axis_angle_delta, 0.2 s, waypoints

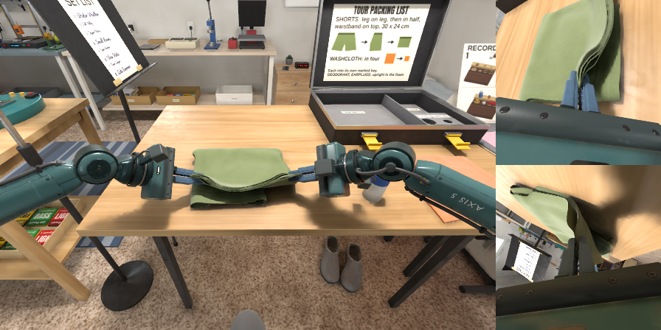R 517 -114 840, 43 71 -55, -79 1 -61, 4. L 513 124 836, 44 -71 -55, -79 0 -62, 4. Base. Head 0 38. Camera 116 0 1188, 79 0 -62, 0 -100 0

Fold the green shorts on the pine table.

right position: -0.4 0.0 -1.4; rotation: -0.49 -0.87 0.05 0.1; gripper: 0.0
left position: -0.5 0.0 -1.4; rotation: 0.24 -0.32 -0.92 0.1; gripper: 0.0
head: 0.1 0.0
